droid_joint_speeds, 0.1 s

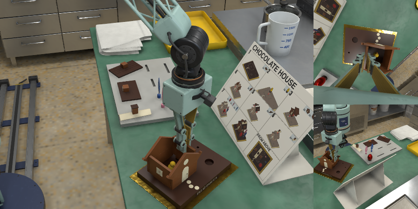R joints 30 49 88 0 44 28, 785 -439 106, 0 0 -100, -85 -53 0, 7. Torso joints 149. Camera 512 -1253 909, 18 78 -61, 97 -23 0

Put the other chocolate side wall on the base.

[0.00, 0.03, 0.01, 0.00, -0.03, 0.00, 0.98, 0.000]
